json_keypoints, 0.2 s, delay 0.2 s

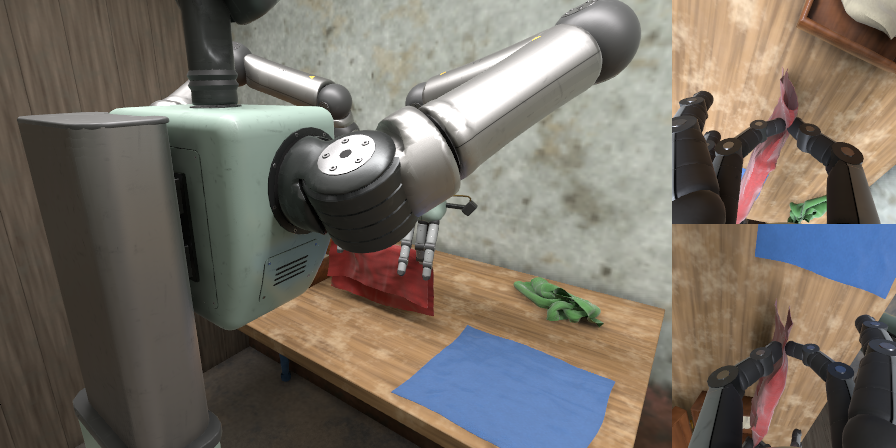R 433 -121 172, -2 1 -100, -95 -30 1, 0, tips 0 -9 143, 23 78 145, 0 8 144, -23 90 140. L 437 96 171, -1 1 -100, 95 30 0, 0, tips 0 12 143, 23 -78 145, 0 -5 143, -23 -78 145. Base. Camera -295 -513 520, 72 62 -32, 65 -76 -2
{"right": {"points": [435.1, -122.3, 291.6, 442.4, -118.0, 171.4, 423.3, -124.0, 171.7], "thumb": [0.0, -9.1, 143.2], "index": [23.0, 78.1, 145.1], "middle": [0.0, 7.6, 144.4], "ring": [-23.0, 89.5, 139.7]}, "left": {"points": [438.0, 95.2, 291.4, 446.7, 99.5, 171.4, 427.7, 93.4, 171.5], "thumb": [0.0, 11.9, 143.4], "index": [23.0, -77.6, 144.9], "middle": [0.0, -5.3, 143.0], "ring": [-23.0, -77.8, 145.0]}, "base": [0.0, 0.0, 0.000]}

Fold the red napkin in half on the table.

{"right": {"points": [434.1, -122.3, 290.6, 440.7, -117.4, 170.5, 422.2, -125.0, 170.8], "thumb": [0.0, 7.1, 135.1], "index": [23.0, 78.6, 145.0], "middle": [0.0, -17.5, 130.1], "ring": [-23.0, 89.4, 140.0]}, "left": {"points": [436.9, 95.0, 291.4, 445.0, 100.0, 171.4, 426.5, 92.3, 171.5], "thumb": [0.0, -5.5, 134.8], "index": [23.0, -77.7, 144.8], "middle": [0.0, 16.8, 130.7], "ring": [-23.0, -77.5, 145.2]}}
